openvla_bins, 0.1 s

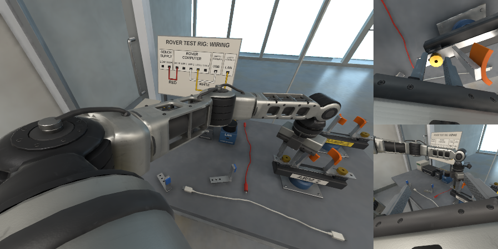R 397 147 104, -48 -48 73, 85 -46 26, 110. L 359 117 516, 0 79 62, 62 48 -61, 33. Base. Head 52 38. Camera 1330, 0 -79 -62

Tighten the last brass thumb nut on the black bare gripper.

128 128 128 128 128 128 255 128 128 128 128 92 100 77 128 128 128 128 128
